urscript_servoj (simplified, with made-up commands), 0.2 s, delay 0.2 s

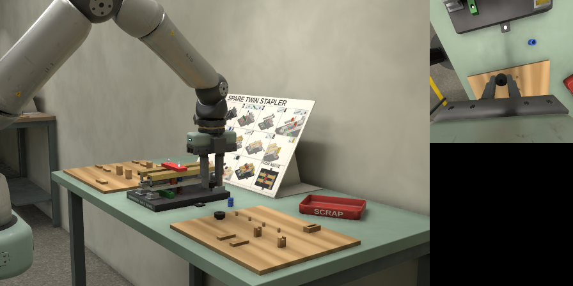R joints 44 39 47 101 -34 55 -66, 551 -93 91, 0 0 -100, 99 -13 0, 24. Torso joints 486. Base. Camera -118 -1070 373, 56 81 -16, 82 -57 0
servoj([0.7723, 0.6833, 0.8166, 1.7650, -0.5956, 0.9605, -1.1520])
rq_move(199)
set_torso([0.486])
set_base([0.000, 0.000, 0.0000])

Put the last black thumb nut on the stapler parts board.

servoj([0.7818, 0.7011, 0.6263, 1.7328, -0.5169, 0.8733, -0.7741])
rq_move(255)
